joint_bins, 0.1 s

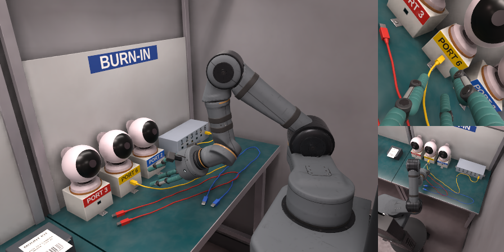R joints 68 -88 43 145 36 -81 115, 584 -38 79, 87 11 -49, 48 7 87, 44. Torso joints 695. Base. Camera -14 594 593, 54 -76 -36, -83 -56 -5

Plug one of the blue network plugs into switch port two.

134 140 128 130 100 127 122 87 128 128 128 128
